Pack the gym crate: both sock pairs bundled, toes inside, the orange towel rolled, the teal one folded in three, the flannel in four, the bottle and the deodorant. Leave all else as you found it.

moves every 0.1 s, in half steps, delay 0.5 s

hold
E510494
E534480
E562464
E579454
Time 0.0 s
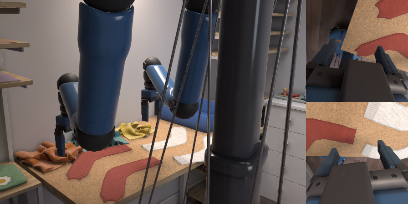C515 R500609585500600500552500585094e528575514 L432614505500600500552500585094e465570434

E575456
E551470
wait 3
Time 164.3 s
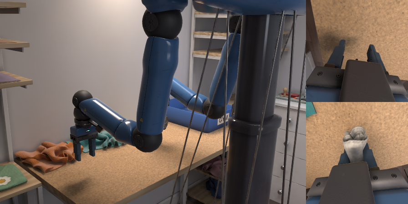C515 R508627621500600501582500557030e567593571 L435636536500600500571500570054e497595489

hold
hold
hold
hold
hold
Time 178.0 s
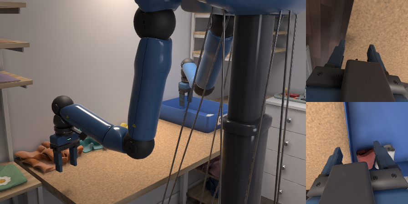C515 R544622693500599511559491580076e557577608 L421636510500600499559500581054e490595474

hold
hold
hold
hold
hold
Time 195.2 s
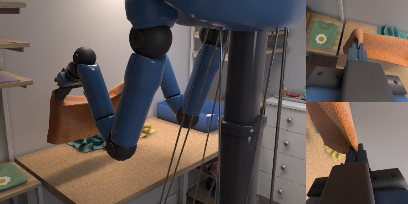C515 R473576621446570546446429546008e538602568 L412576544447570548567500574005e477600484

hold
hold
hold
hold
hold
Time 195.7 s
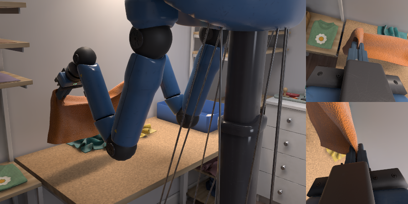C515 R473576621446571546446429546008e538602568 L412576544447570548567500574005e477600484

hold
hold
hold
hold
hold
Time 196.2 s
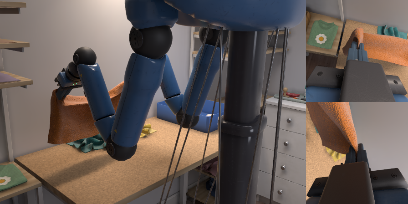C515 R473576621446571546446429546008e538602568 L412576544447570548567500574005e477600484

hold
hold
hold
hold
hold
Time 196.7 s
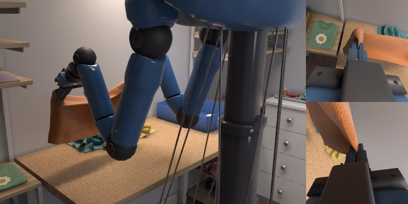C515 R473576621446571546446429546008e538602568 L412576544447570548567500574005e477600484

hold
hold
hold
B499500499
B494496495
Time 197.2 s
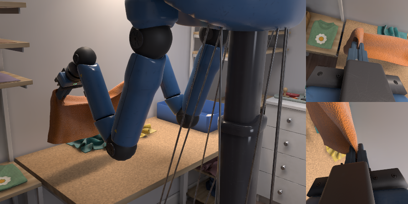C515 R473576621446571546446429546008e538602568 L412576544447570548567500574005e477600484

B485489487
B475482478
B468477472
B462473468
B460472465
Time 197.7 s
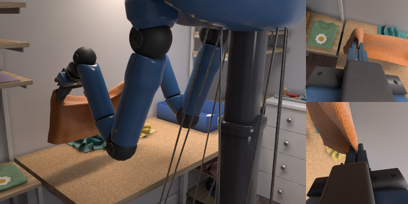C515 R473576621446571546446429546008e538602568 L412576544447570548567500574005e477600484

B460472464
B462474467
B467477471
B474482477
B483488484
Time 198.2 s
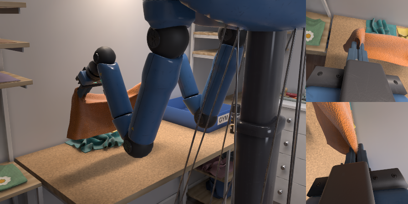C515 R501576627450571550450429550008e562602569 L434576556451570552573500568005e493600491

B492494492
hold
hold
hold
hold
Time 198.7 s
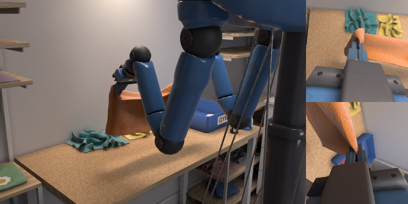C515 R542576631456570556457429555008e594602566 L466576568457570557580501559005e516600497

hold
hold
hold
hold
hold
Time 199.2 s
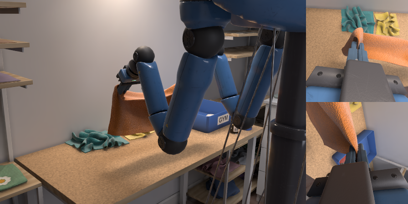C515 R544576632457571557457429556008e597602566 L468576570458570558581500558005e519600497

hold
hold
hold
hold
hold
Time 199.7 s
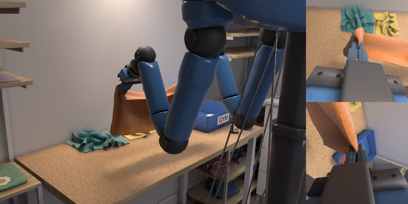C515 R545576631457570557457429556008e597602566 L469576570458570558581501558005e519600497

R496500502 L497500500
R477504509500498500500 L479500504500498500500
R455510517 L460500508
R430520525498496499500 L440504510498496499500
R414528533497494497500 L426506509498492499500
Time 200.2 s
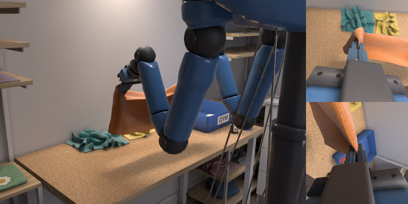C515 R545576631457570557457429556008e597602566 L469576570458570558581501558005e519600497

R415532531498494499500 L425510506500492500500
R424534526498494499500 L436512502500492500500
R438536519498492499500 L448514497500492500500
R447536514498492499500 L458516494500492500500
R460538511497494500500 L468518495498490499500
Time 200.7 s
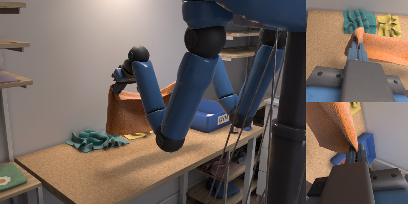C515 R536578635456571555456430556008e593601568 L461576571457570557580500560005e515599500

R472542506497494500500 L477522494498490499500
R486546501497494497500 L488528493497492497500
R500546497495496493500 L499532489494496495500
R514550489492498491500 L514544480491498492500
R524556481491500492500 L524558471489498488500
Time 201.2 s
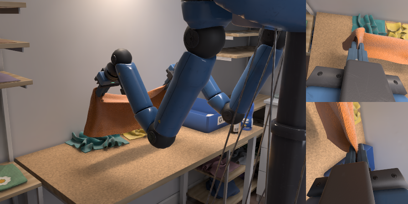C515 R516588642455573551451432554008e587598571 L444581572454571553575500566005e509597501

R529558474489500491500 L532566464489498488500
R530558473490500490500 L536570459488498490500
R531556471490500490500 L539570459488500490500
R531554471490500490500 L537566461489500488500
R531552471490500490500 L536562462489498488500
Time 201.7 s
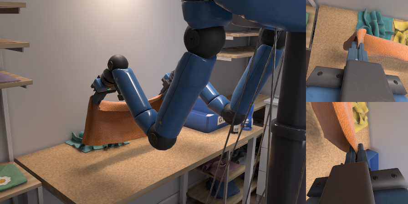C515 R513601642456577545446437555008e588599570 L442589569454576547572500570005e510598498

R528550472490500490500 L535560464489498488500
R530546470490500490500 L536558462488500490500
R531544468490500490500 L537556461488500490500
R531544468489500491500 L539554459489500488500
R532542467489500491500 L540552458489500488500
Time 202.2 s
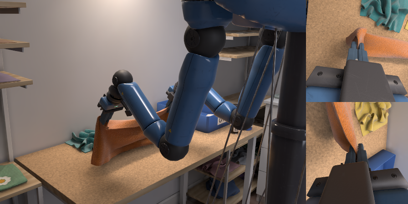C515 R521617634463585538441447561008e595602563 L452608559463585538571500570005e520603488

R534538468490500490500 L541550459489500488500
R535538467490500490500 L543548457486500489500
R536536465489500488500 L544546456485498487500
R539534462487500487500 L545544454486498486500
R539530459487500487500 L546540450486500486500
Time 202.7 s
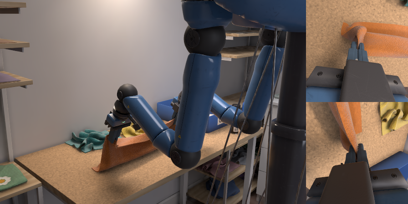C515 R529630626471591530436458565008e602604558 L462624548472592529571500570005e528605480

R539528459487500487500 L546536450486500486500
R532522467490500490500 L539528459487500487500
R525514476492500494500 L527520473489500491500
R513506487495500496500 L514510486
L504502495
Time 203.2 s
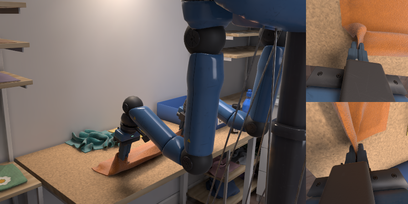C515 R539640616480596520433472568008e607605552 L474638536483597517571500570005e536606472

hold
hold
hold
hold
R501502498497500497500 L503504497498500499500
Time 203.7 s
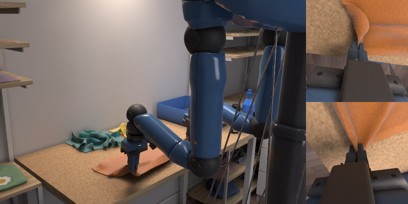C515 R547646608487598513431482570008e611606548 L483644527493599507571500570005e540606467

R503506497495500496500 L504510495497500497500
R504508493495500493500 L505518491497500495500
R505510488495500493500 L506520489495500493500
R505510488494500495500 L509522489492500494500
R503510490492500494500 L509522489492500494500
R504508493495500493500 L508516491494500495500
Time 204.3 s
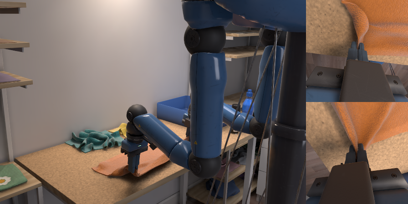C515 R546646608488599511431484570008e611606549 L483645527493600507571500570005e540605467

R502506494497500495500 L505512494
R500502497497500497500 L503506497498498499500
R500500500
hold
hold
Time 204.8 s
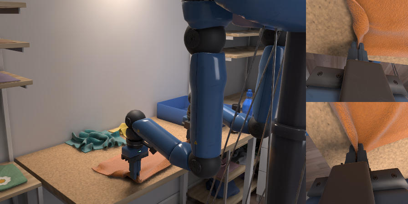C515 R547649606494600506430491571008e610606550 L485651524499600501571500570005e540606467

hold
hold
hold
R503498500
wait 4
R507500495500500500512
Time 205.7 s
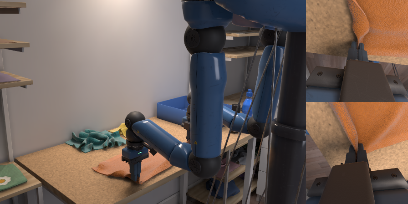C515 R548649605495600505430493571008e609606550 L485652524500600500571500570005e540606467

R512500489500500500532
R515500484
R515500484500500500540
R514498486500500500540
R514500486500500500540
R515500484498500499536
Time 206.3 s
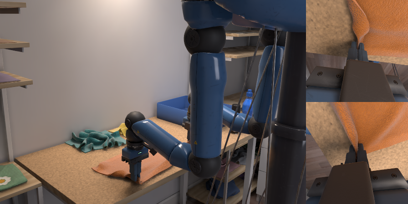C515 R549649604495600505430493571008e610606550 L485652524500600500571500570005e540606467

R514500486
R508500491500500500500
hold
hold
hold
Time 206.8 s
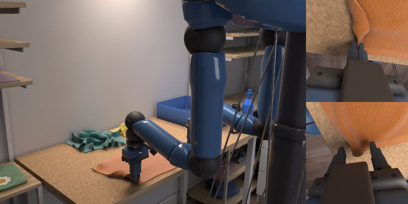C515 R553649600495600505430493571066e614606546 L485652524500600500571500570005e540606467

R493480505503496503496
R486460511506492508489
R474448523510488510500
R463444529510486510484
R456454531505482507500
R452468533502480501495
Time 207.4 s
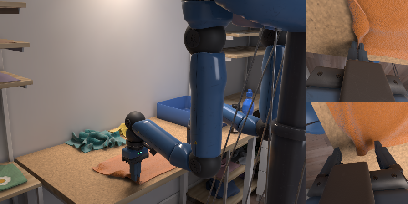C515 R554649599495600505430493571080e616606544 L485652524500600500571500570005e540606467

R448476535501480498500
R444480537498480499494
R439482540498480499500
R435484542500480500495
R428486544500480500500
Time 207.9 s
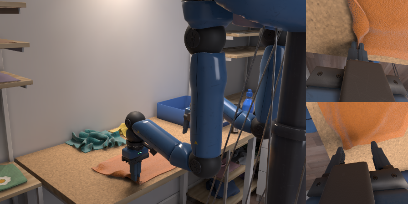C515 R546637605487599510423483561064e611606549 L486652524500600500571500570005e540606467

R421488546500480497495
R415490550500480497500
R415494550500480500497
R429496543500484500500
R446496531500490500500
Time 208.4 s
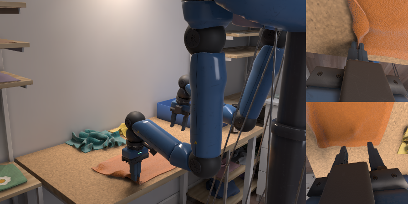C515 R530631616486599507412484545048e595602563 L485652524500600500571500570005e540606467

R472498516
R493498505502498501500
R500500500
hold
hold
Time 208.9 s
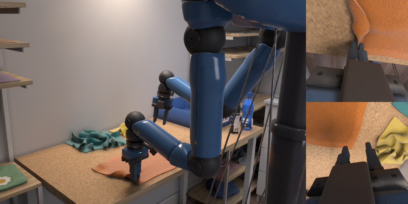C515 R509629628487599504405487529040e576592577 L485652524500600500571500570005e540605467

hold
L499502502 B500499501
L500500503500502500500 B500499502
L500500503 B500498504
L500502503 B500498504
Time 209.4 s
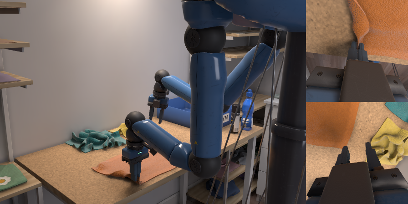C515 R505629630487599504405486526040e573590579 L486652524500600500571500570005e540606467

L499502504498502499500 B500498505
L498500506 B500498506
L498502506500502500500 B500497507
L500502506500504500500 B500496508
L499500507500504500500 B500496509
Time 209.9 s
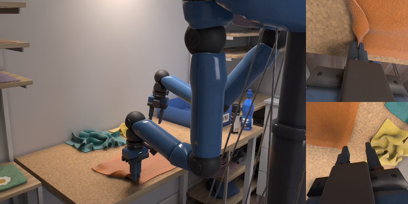C515 R504629630487599504404486526040e573590579 L486652524500600500571500570005e541606467

L498500509500504500500 B500496509
L498500509500504500500 B500496510
L498500509500504500500 B500495511
L499502510500504500500 B500495512
L498502511500504500500 B500494513
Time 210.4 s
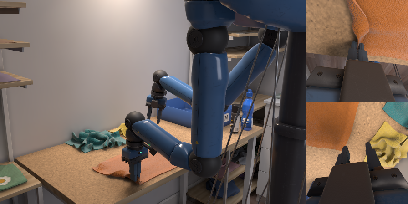C515 R502629629487599504404486524040e572590580 L485652524500600500571500570005e541606468

L497500511500506500500 B500494514
L497500511500506500500 B500494514
L497502514500506500500 B500493515
L497502514500506500500 B500493516
L497500514500506500500 B500493517
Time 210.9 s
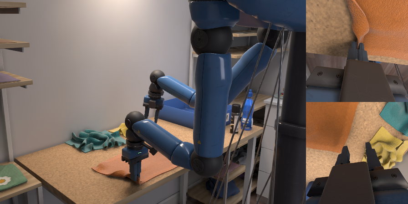C515 R499629627487599503403486520040e570590581 L485652524500600500571500570005e543606469

L497500514500506500500 B500493517
L497502514501506499500 B500492517
L496502517500508500500 B500492518
L496500517500508500500 B500491519
L497500515499508498500 B500491520
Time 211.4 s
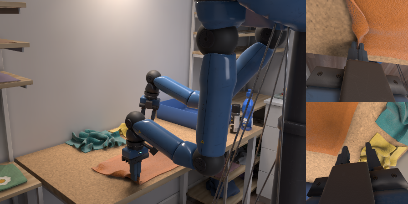C515 R494629625487599502402486514040e568590582 L485652524500600500572500570005e544606471

L497502518500508500500 B500491521
L495502519500508500500 B500491521
L496500518500508500500 B500491521
L496500518500508500500 B500491521
L497502520500508500500 B500490522
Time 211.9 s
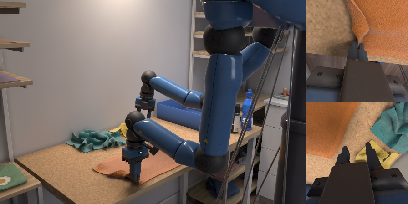C515 R488629621486599501401486507040e565590584 L485652524500600500572500570005e546606474

L496502519500508500500 B500490523
L496500519500510500500 B500490523
L496500519502510499500 B500490523
L495502519502510499500 B500489524
L496502521500508500500 B501489524
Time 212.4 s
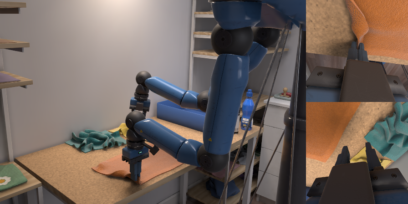C515 R482629616486599500401486499040e561590585 L486652524500600500572500570005e549605477

L497500523500508500500 B501489524
L496502523499510498500 B500490524
L493502522499510498500 B500489525
L495500521500510500500 B500489525
L497502521500510500500 B500489525
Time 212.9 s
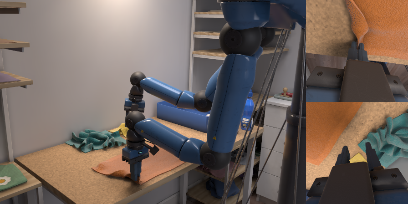C515 R475629610486599499401486490040e557590587 L486652524500600501572500569005e551605480

L496502521500510500500 B500489525
L496502521500510500500 B500489525
L496502521500510500500 B500489525
L495500521500510500500 B500489525
L495502521500510500500 B500489525
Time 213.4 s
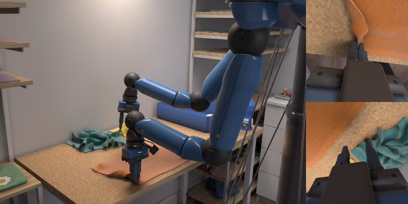C515 R469629603487599498403486481040e553590588 L486652525500600500572500570005e553604484

L496502520500510500500 B500489525
L497500522502510499500 B500489525
L496502522501510498500 B501489524
L496502522499508498500 B501490524
L495502520500508500500 B500490524
